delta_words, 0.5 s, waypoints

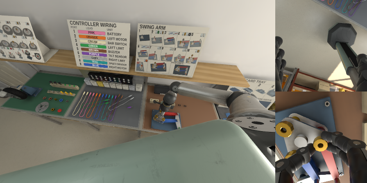R 212 751 300, 1 100 0, 32 0 95, 16, tips 0 -18 144, 23 9 146, 0 16 146, -23 77 145. L -486 236 132, 0 100 0, 97 0 23, 126, tips 0 76 145, 23 -74 147, 0 -74 147, -23 -74 147. Base. Head -13 56. Camera 1638, 0 83 56, 100 0 0

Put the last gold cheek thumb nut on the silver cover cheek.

R up 4 away 6 tipnear 1 ccw 37 open 4t500498499i500502500m500503500r500501500 L right 0 tipaway 0 B500500500 E501500
